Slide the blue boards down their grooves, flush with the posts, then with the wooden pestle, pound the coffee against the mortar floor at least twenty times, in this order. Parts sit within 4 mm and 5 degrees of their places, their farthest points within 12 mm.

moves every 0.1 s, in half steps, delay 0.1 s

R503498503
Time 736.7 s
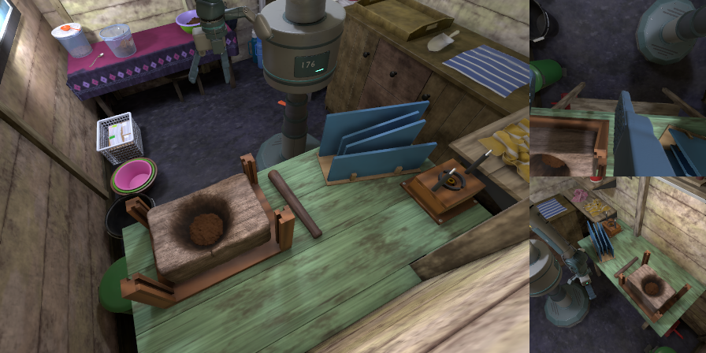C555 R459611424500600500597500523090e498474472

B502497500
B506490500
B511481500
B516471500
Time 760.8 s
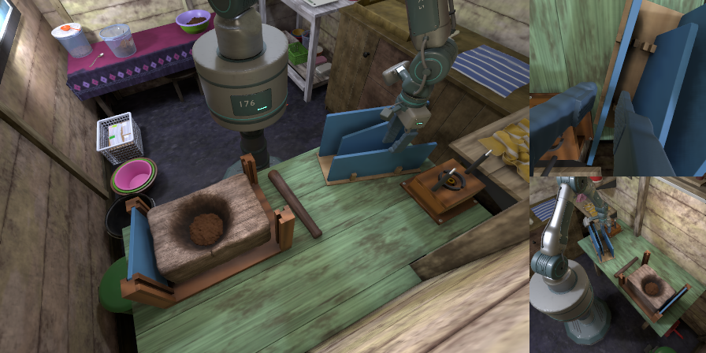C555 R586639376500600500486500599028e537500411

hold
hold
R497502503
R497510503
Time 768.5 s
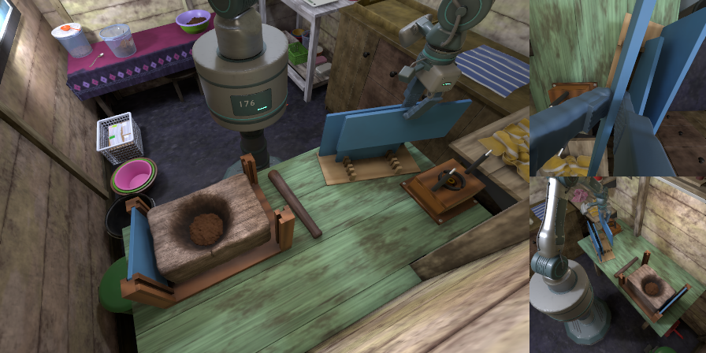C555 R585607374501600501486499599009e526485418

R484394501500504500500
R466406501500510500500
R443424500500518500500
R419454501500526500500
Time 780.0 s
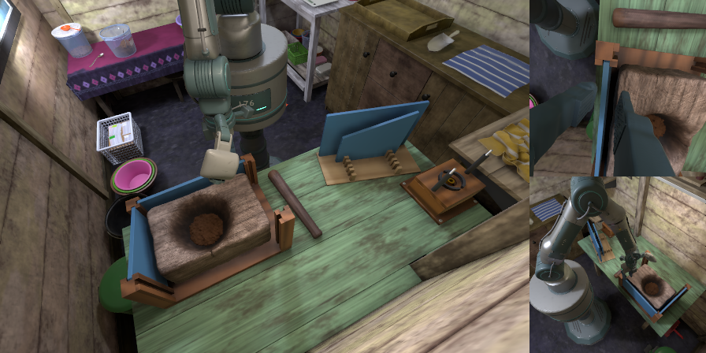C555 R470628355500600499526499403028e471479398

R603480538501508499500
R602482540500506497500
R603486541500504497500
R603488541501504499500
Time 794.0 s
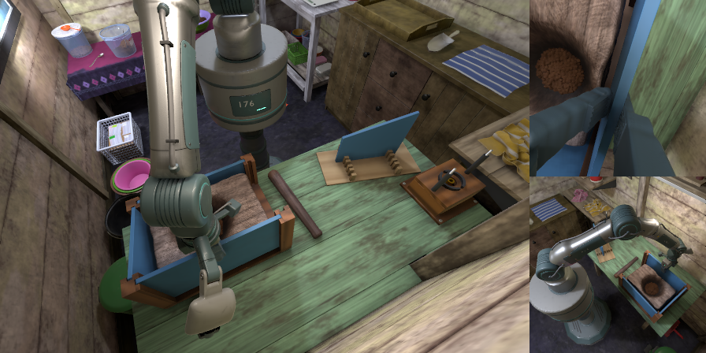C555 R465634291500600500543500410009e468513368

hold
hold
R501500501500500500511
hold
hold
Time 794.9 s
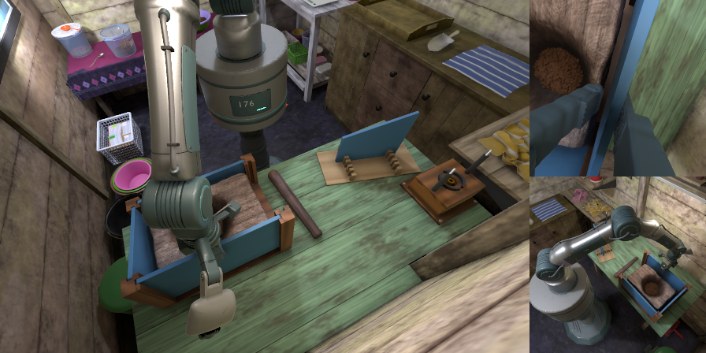C555 R465635291500600500543500410020e468514368

hold
hold
R504486499500500500508
R506470495
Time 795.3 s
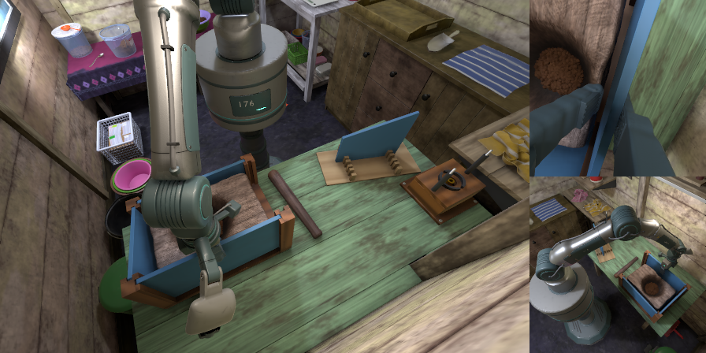C555 R465634291500600500543500410020e468514368

R504442496
R504420502
R512412510500494500500
R523424522500486500500
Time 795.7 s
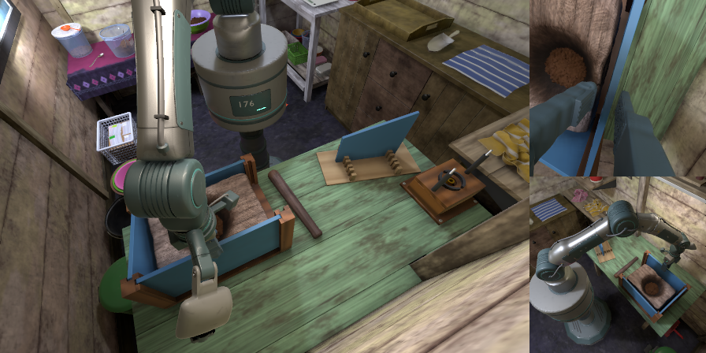C555 R466621290500600500543500410028e468509371

R541450536500478500500
R556476549500470500500
R563492556500464500500
R565498559500462500500
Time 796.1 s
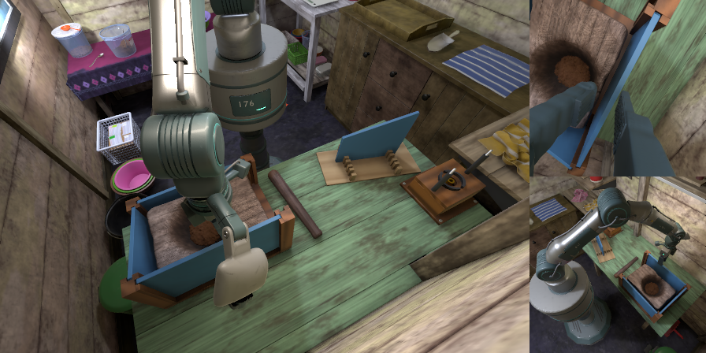C555 R475613298500600499560500420028e472498378

R565500559501462499500
R565500559501464499500
R565500559500464500500
R565498559500462500500
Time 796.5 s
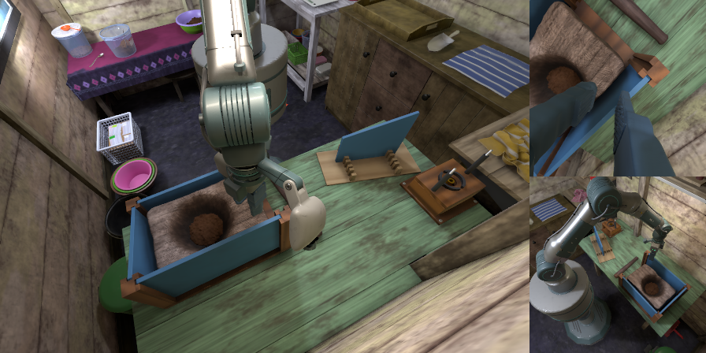C555 R489613311500600499580499440028e479491385

R565498559501462499500
R565500559503464500500
R564500558501464499500
R564500558501462499500
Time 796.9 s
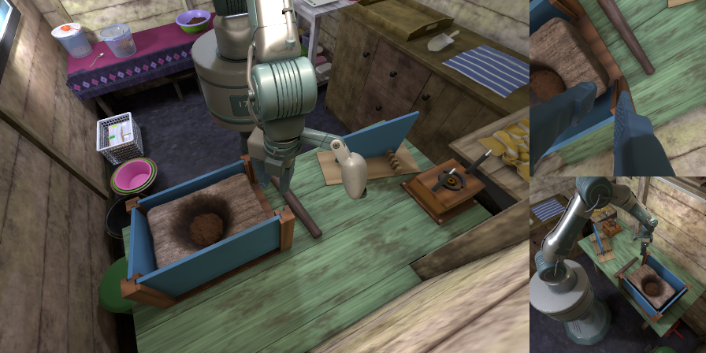C555 R504614323499600499594500465028e486486391

R564498558501462499500
R564500561501464499500
R563500559501464499500
R564498558500464500500
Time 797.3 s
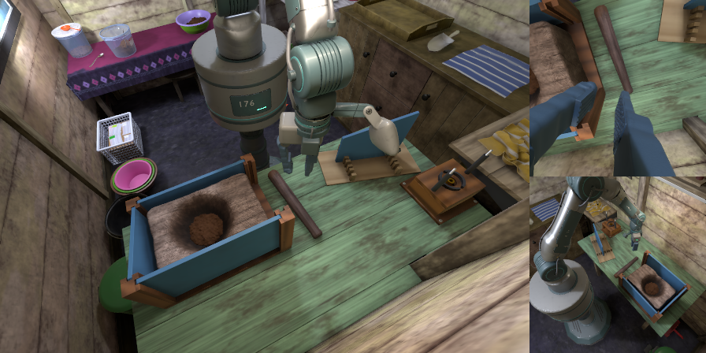C555 R518614336500600499600500493028e493482398

R564500558500464500500
R561500558501462499500
R559500555501462499500
R557502553501464499500
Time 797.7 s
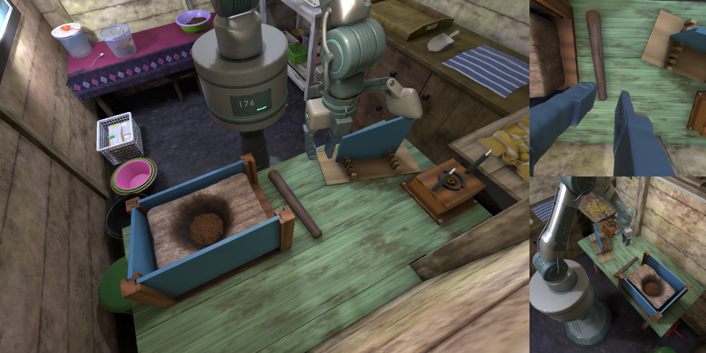C555 R532615348500600499597500522028e500480404

R556502552501464499500
R556502552501462499500
R555502550501462499500
R550504549501464499500
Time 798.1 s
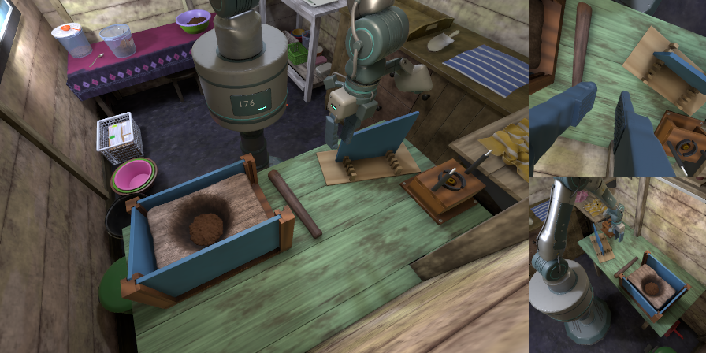C555 R545616359500600500587500549028e507479409

R548504546501464499500
R546504544501464499500
R545504543501464499500
R545506543501462499500
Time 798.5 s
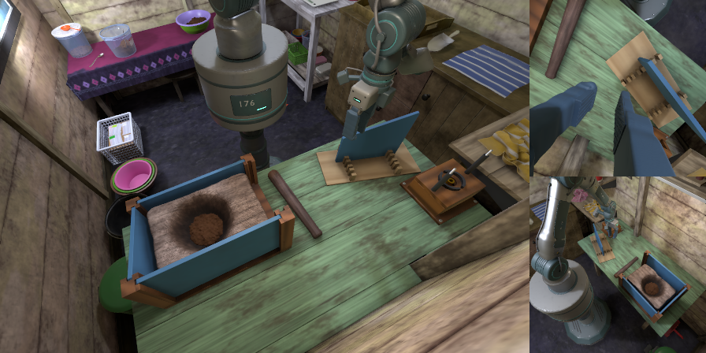C555 R556617369500600500570500571028e513480413

R544506541501462499500
R539506540501464499500
R538506538499464499500
R537508537499462499500
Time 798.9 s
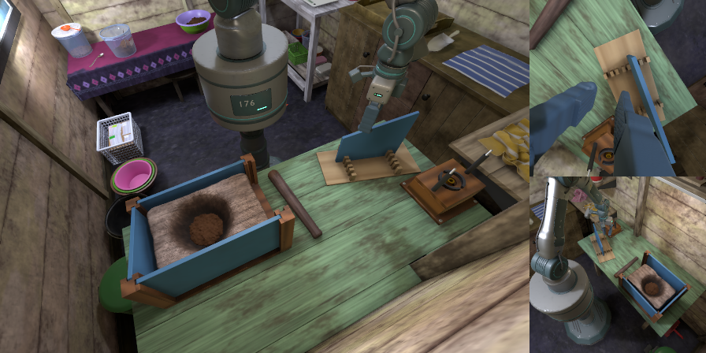C555 R566619378500600500547500588028e519481417

R537508537501462499500
R535508535501464499500
R537508534501464499500
R535508535500464500500
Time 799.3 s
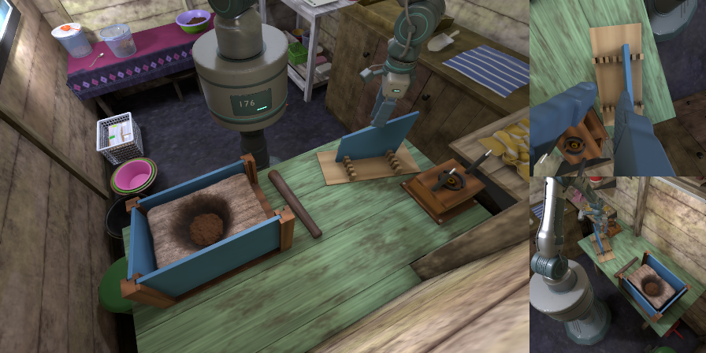C555 R574621386500600500520500598028e524483420

R535508535500464500500
R535508535501464499500
R529510528501470499500
R519516521500478500500
